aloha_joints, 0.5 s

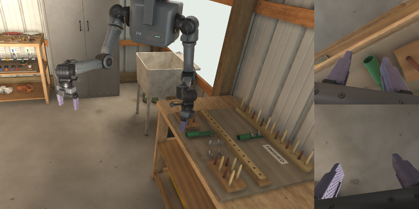R joints 33 -2 14 70 -38 -105 26, 595 -266 171, 0 0 -100, 0 100 0, 94. L joints -4 8 7 104 35 -104 47, 390 373 98, 0 0 -100, -100 4 0, 56. Torso joints 607. Base. Camera 1488 537 870, -82 -26 -50, -34 94 9
[-0.062, 0.132, 0.122, 1.817, 0.615, -1.814, 0.817, 0.60, 0.575, -0.035, 0.244, 1.224, -0.660, -1.833, 0.456, 1.00, 0.607, 0.000, 0.000, 0.000]

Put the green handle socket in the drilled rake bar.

[-0.109, 0.163, 0.244, 1.812, 0.838, -1.824, 1.141, 0.60, 0.575, -0.034, 0.243, 1.224, -0.660, -1.832, 0.456, 1.00, 0.607, 0.000, 0.000, 0.000]
